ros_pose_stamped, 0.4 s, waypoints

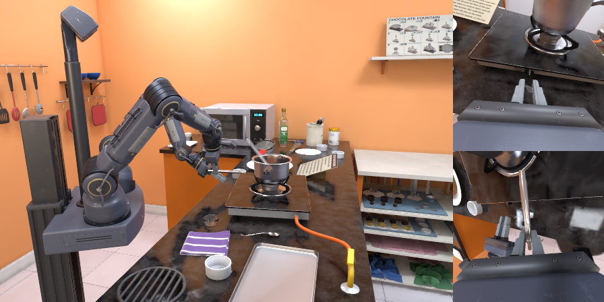R 485 30 1018, 16 40 -90, -34 -84 -43, 12. L 538 157 931, 77 -34 -54, -35 -93 8, 16. Base. Camera 256 -1300 1430, 20 95 -24, 98 -21 -1
right_pose: {position: {x: 0.4847, y: 0.0299, z: 1.0183}, orientation: {x: -0.957, y: 0.189, z: -0.041, w: 0.215}}
right_gripper: {position: 0.0121}
left_pose: {position: {x: 0.5378, y: 0.1569, z: 0.9315}, orientation: {x: 0.867, y: -0.137, z: 0.463, w: 0.121}}
left_gripper: {position: 0.0157}
base: {forward: 0.0000, left: 0.0000, turn_left: 0.000}

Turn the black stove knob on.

right_pose: {position: {x: 0.4847, y: 0.0293, z: 1.0183}, orientation: {x: -0.957, y: 0.189, z: -0.041, w: 0.215}}
right_gripper: {position: 0.0000}
left_pose: {position: {x: 0.5420, y: 0.1501, z: 0.9228}, orientation: {x: 0.862, y: -0.172, z: 0.468, w: 0.093}}
base: {forward: 0.0001, left: -0.0002, turn_left: 0.000}
